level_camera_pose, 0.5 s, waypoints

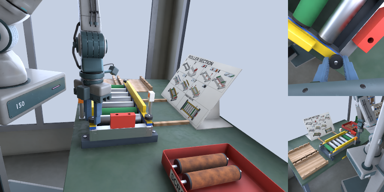R -139 274 503, 0 100 -1, 86 -1 -52, 28. Base. Camera 367, 3 34 94, 100 -9 0
R465568376500600499586499448028 B500500500

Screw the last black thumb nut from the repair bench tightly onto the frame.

R465568376500600499484499401022
